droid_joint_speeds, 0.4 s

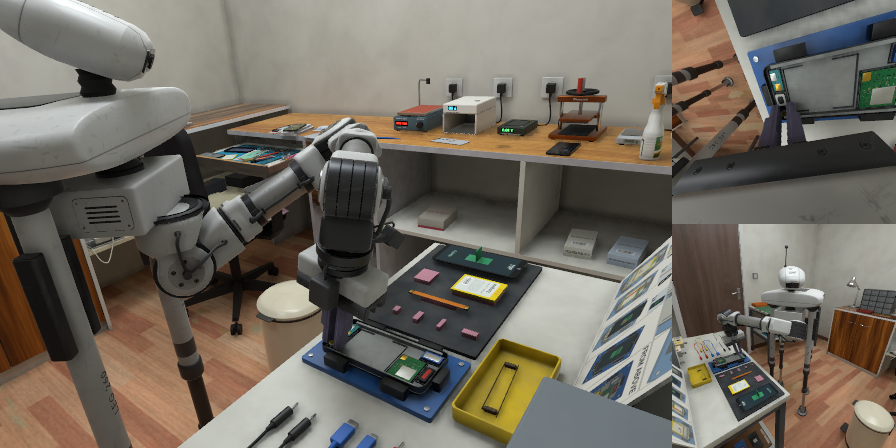R joints -29 115 74 115 51 100 34, 531 -205 37, -17 12 -98, 80 -56 -21, 9. Torso joints 380. Base. Camera 601 -732 419, -9 92 -38, 99 7 -9

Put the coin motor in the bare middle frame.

[-0.01, 0.00, -0.01, 0.01, -0.01, 0.00, 0.00, 0.92, 0.000, 0.000, 0.000, 0.000]
